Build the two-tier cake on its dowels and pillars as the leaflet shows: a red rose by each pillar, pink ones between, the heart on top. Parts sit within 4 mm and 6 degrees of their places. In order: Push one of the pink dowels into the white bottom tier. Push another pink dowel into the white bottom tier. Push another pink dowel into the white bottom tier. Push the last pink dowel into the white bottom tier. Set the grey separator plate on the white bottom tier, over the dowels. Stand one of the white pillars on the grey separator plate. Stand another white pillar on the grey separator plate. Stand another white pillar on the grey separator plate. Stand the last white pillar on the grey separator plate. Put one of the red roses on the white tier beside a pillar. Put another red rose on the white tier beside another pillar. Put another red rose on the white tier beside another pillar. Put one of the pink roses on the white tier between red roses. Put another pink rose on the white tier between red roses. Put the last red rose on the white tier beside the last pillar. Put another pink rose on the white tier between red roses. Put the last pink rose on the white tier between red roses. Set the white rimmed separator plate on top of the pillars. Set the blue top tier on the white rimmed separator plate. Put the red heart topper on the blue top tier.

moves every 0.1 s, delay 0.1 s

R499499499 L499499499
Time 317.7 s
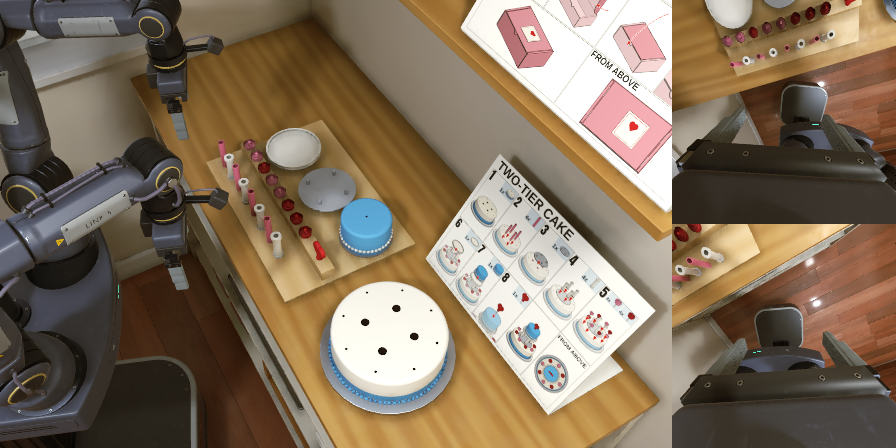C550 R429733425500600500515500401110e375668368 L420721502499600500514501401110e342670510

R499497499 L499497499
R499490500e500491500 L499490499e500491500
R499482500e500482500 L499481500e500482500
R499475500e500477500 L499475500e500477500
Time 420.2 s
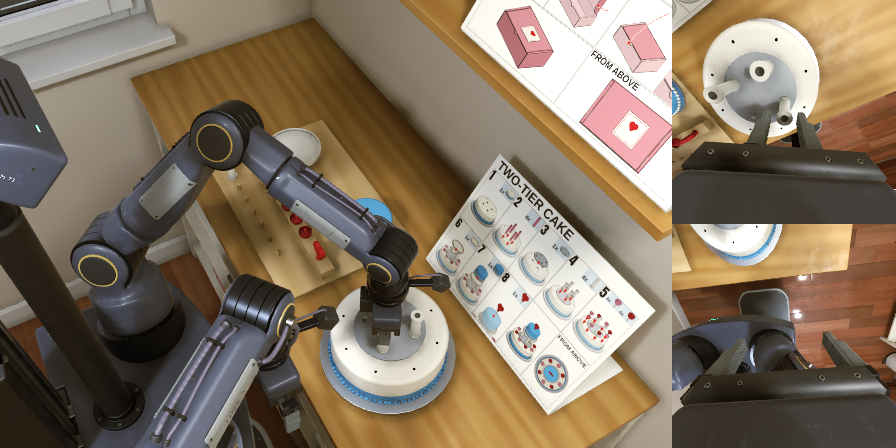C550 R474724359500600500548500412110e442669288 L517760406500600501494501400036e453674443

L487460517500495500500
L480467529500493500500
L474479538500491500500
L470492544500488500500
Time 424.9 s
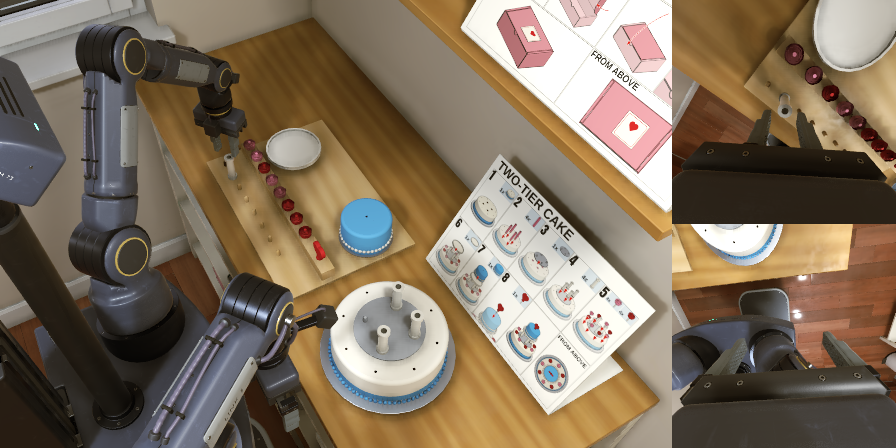C550 R474724359500600500548500412110e442669288 L429780536500600500591500459036e402669484

L501513499500500501500e502507507
L500514499
L500512499
L499509499
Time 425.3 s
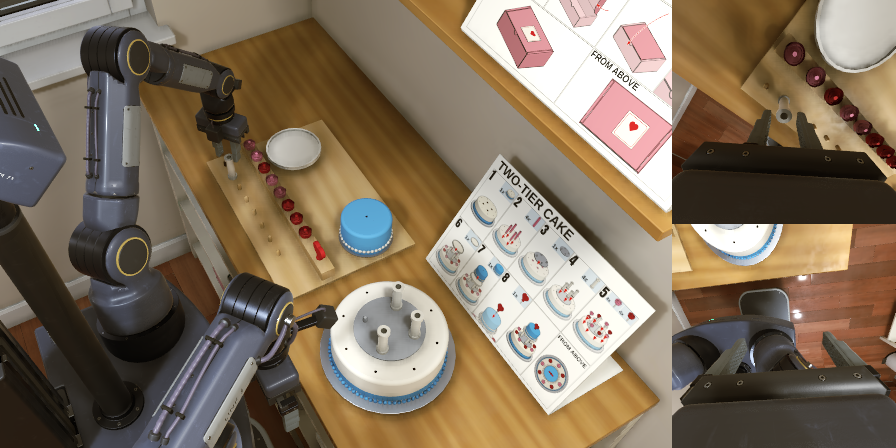C550 R474724359500600500548500412110e442669288 L430785536500600500591500459036e404672487

L499505499
hold
hold
L500499499500500500464
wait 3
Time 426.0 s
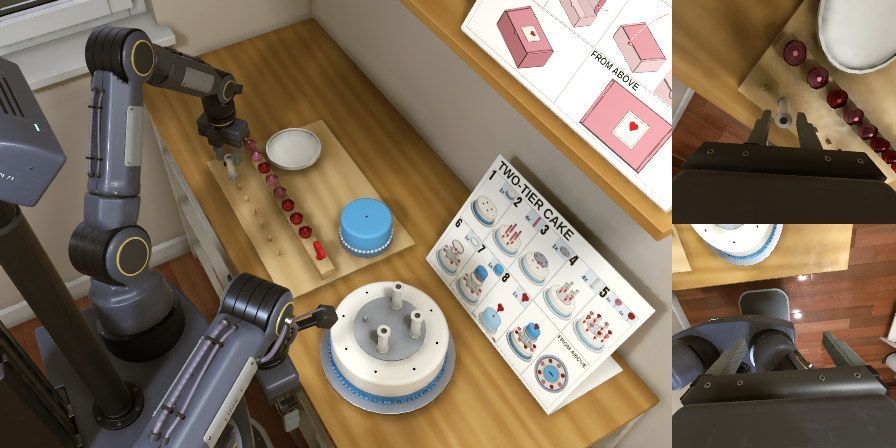C550 R474724359500600500548500412110e442669288 L430787536499600500591500459036e404672487

hold
hold
L499498499
L499492499
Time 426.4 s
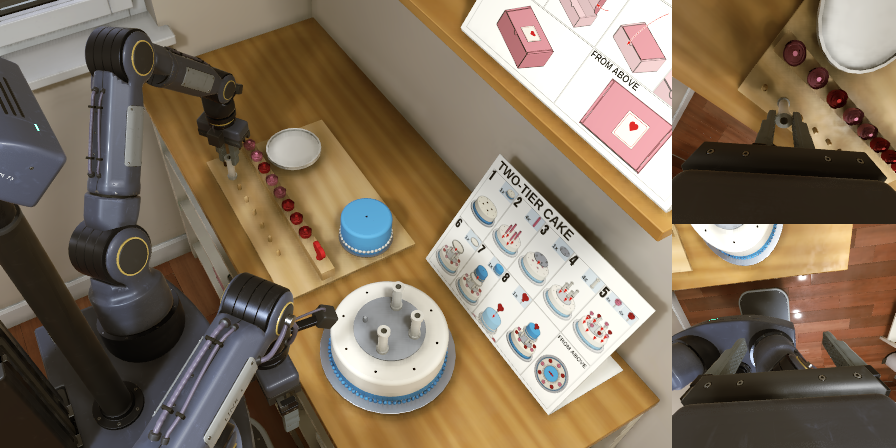C550 R474724359500600500548500412110e442669288 L430787536499600500591500459023e404672487

L499484499
L500473498
L503466495500501500500
L511461484500505500500
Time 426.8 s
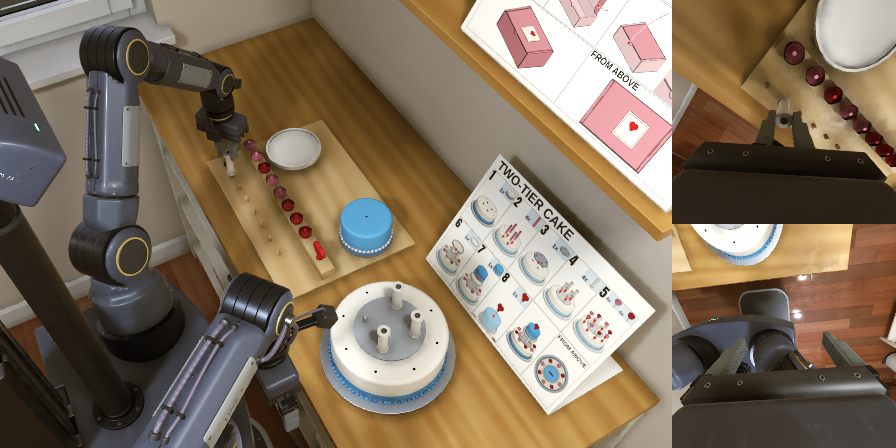C550 R474724360500600500548500412110e442669288 L430779535500600500591500459023e401668482

L518462472500508500500
L524471461500511500500
L528481456500513500500
L531490453499514500500
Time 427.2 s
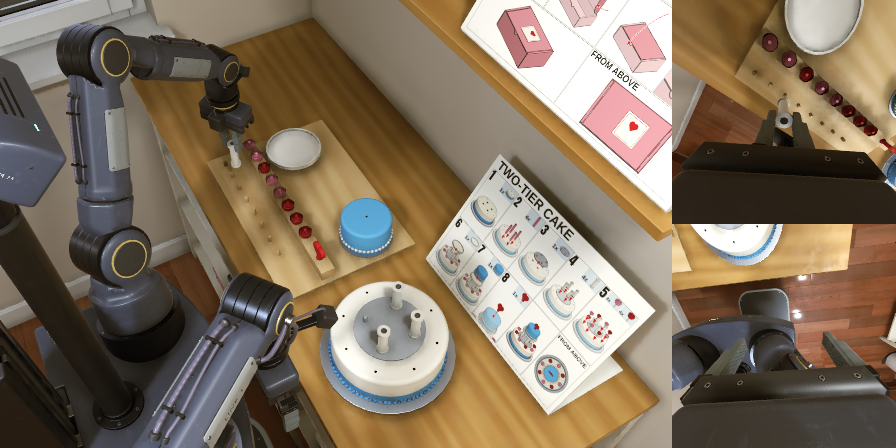C550 R474724359500600500548500412110e442669288 L438766523500600500585501447023e398661472

L532494452499514499500
L531495452500514499500
L531495453500514500500
L532495452500514500500
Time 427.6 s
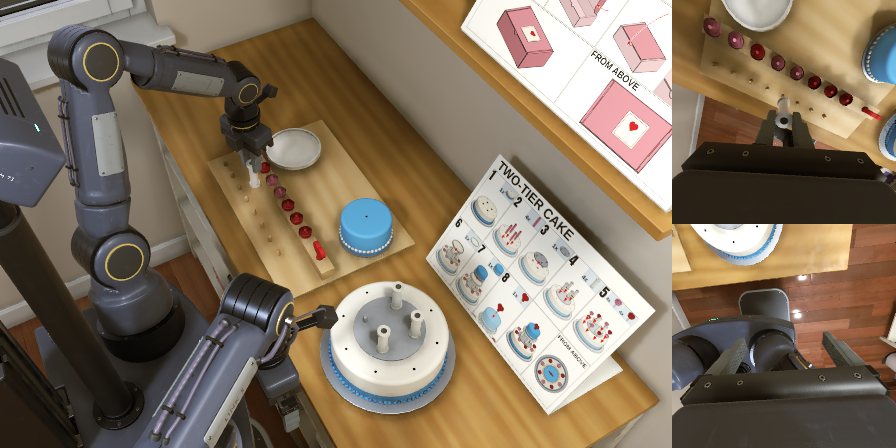C550 R474724359500600500548500412110e442669288 L452763504500600501572500431023e399659468

L531496453499514500500
L531495452499514500500
L532495453499514500500
L532495452500514499500
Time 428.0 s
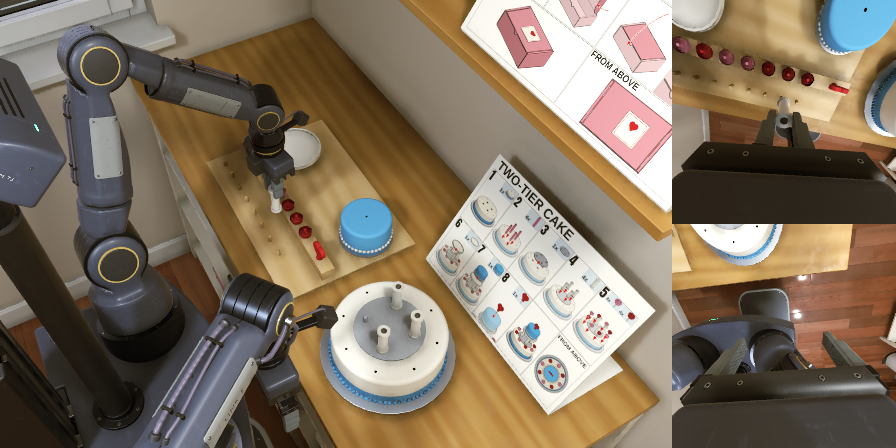C550 R474724359500600500548500412110e442669288 L465761484500600500557500418023e404659467

L531496452500514499500
L530495453500514500500
L531495453499514500500
L531495453499514500500
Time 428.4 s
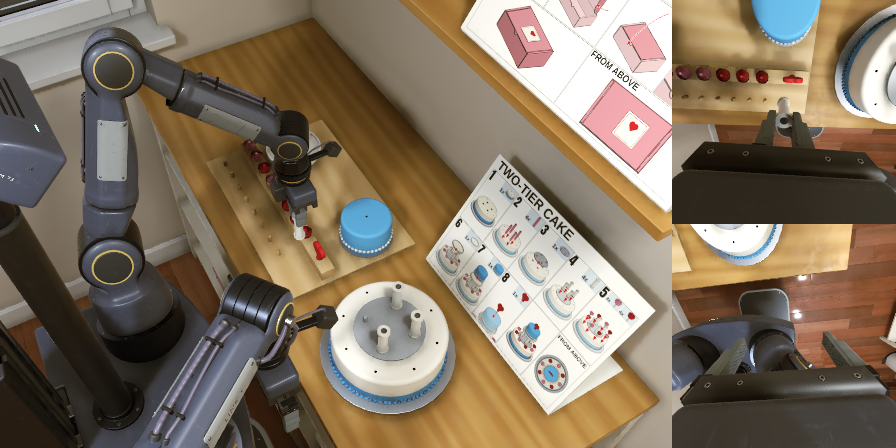C550 R474724359500600500548500412110e442669288 L479760465500600501539501408023e414659465

L532496452500515499500
L532495452500515499500
L531495453500514500500
L531495452499514500500
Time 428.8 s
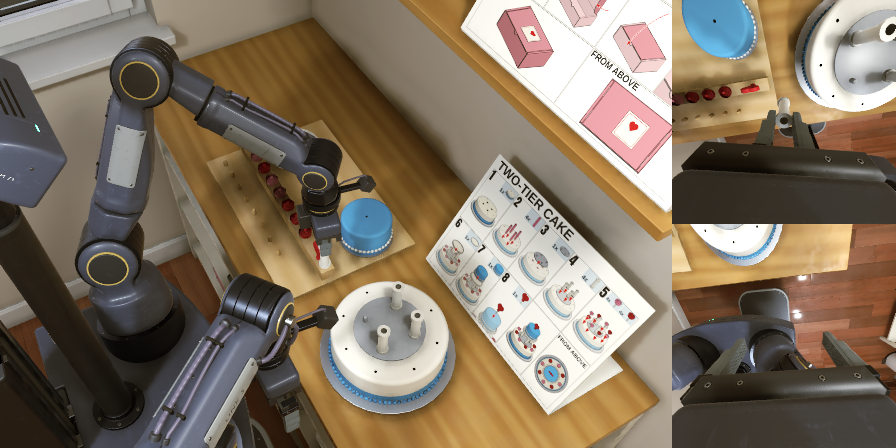C550 R474724359500600500548500412110e442669288 L493758445500600500519500402023e428662461

L530497454499514499500e534512487
L528499457500513499500e532513486
L523502463500511499500
L516505474500508500500
